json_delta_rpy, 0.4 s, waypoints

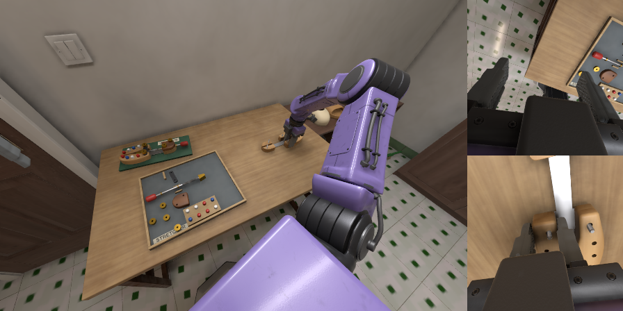R 387 -645 32, 1 0 -100, 97 -26 1, 33. L 601 240 316, 0 0 -100, 0 -100 0, 94. Base. Head -39 49. Camera 111 -50 598, 51 -41 -75, -63 -78 0

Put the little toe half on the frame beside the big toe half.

{"right": {"position": {"x": -0.5, "y": 0.7, "z": -2.3}, "rotation": {"roll": 0.0, "pitch": 0.1, "yaw": 0.0}, "grip": 0.45}, "left": {"position": {"x": -0.6, "y": 0.0, "z": -0.2}}, "head": {"pan": 0.7, "tilt": -0.1}}
